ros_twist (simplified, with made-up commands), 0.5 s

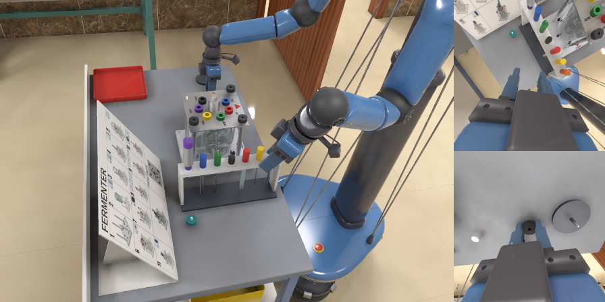R 479 -310 16, 0 0 -100, 3 -100 0, 26. L 476 300 269, 32 -27 -91, -64 -77 0, 40. Base. Camera 778 896 959, -21 -66 -72, -97 24 7

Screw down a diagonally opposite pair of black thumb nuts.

right_twist: {linear: {x: 0.027, y: 0.048, z: 0.095}, angular: {x: 0.01, y: 0.00, z: 0.87}}
right_gripper: {position: 0.000}
left_twist: {linear: {x: 0.003, y: -0.066, z: -0.008}, angular: {x: 0.05, y: 0.06, z: 0.96}}
left_gripper: {position: 0.043}
cmd_vel: {linear: {x: 0.000, y: 0.000}, angular: {z: 0.000}}
